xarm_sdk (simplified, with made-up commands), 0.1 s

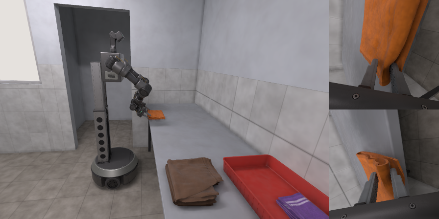R 410 -99 29, 84 0 -55, -55 0 -84, 25. L 413 104 29, 84 0 -54, -54 1 -84, 25. Base. Camera 310 -1749 638, 16 94 -30, 99 -15 4
right.set_servo_cartesian([410.5, -98.7, 28.7, -123.0, -0.1, -89.9])
right.set_gripper_position(196)
left.set_servo_cartesian([413.4, 104.0, 29.1, -122.8, 0.4, -90.1])
left.set_gripper_position(196)
base.move(0.0, 0.0, 0.0)

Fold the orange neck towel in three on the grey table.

right.set_servo_cartesian([412.8, -98.5, 30.6, -123.2, -0.1, -89.9])
right.set_gripper_position(200)
left.set_servo_cartesian([414.5, 103.7, 31.0, -123.0, 0.4, -90.1])
left.set_gripper_position(200)
